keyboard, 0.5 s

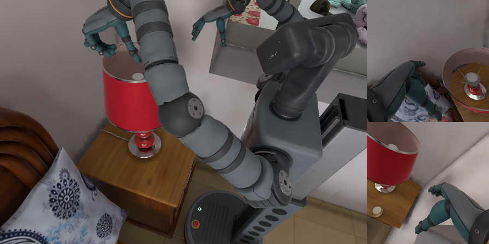R 131 445 789, 0 100 0, -95 0 31, 96, tips 15 -12 123, 21 106 124, 4 106 125, -13 107 122, -28 104 102. L -158 336 502, 0 100 0, 95 0 -31, 87, tips 14 26 117, 23 -121 117, 5 -31 90, -9 -27 95, -19 -32 98. Camera 929, 6 76 64, 100 -7 0

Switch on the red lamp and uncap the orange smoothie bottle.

R> a1 s1 L> a7 f71 s31 i3 l2 x1 middle 0 0 -9 ring 0 1 -9 little 1 3 -6
